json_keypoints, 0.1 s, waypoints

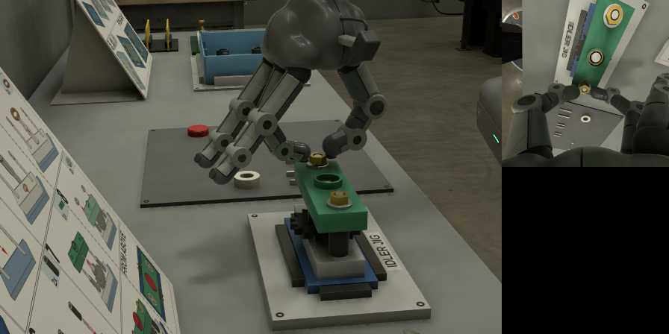R 395 254 967, 0 0 -100, 87 49 0, 16, tips 0 -21 158, 30 122 159, 0 18 160, -30 118 162. Camera 372 994 1231, 12 -93 -35, -99 -12 -2
{"arm": {"points": [395.0, 253.7, 1087.0, 379.3, 245.3, 966.9, 410.9, 263.0, 967.0], "thumb": [0.0, -21.3, 158.2], "index": [30.3, 122.3, 159.2], "middle": [0.0, 18.2, 160.0], "ring": [-30.3, 118.4, 162.4]}}

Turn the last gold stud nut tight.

{"arm": {"points": [394.4, 253.6, 1087.4, 382.3, 247.2, 967.4, 406.6, 260.7, 967.4], "thumb": [0.0, -16.3, 158.2], "index": [30.3, 125.1, 156.4], "middle": [0.0, 13.7, 160.0], "ring": [-30.3, 124.8, 157.0]}}
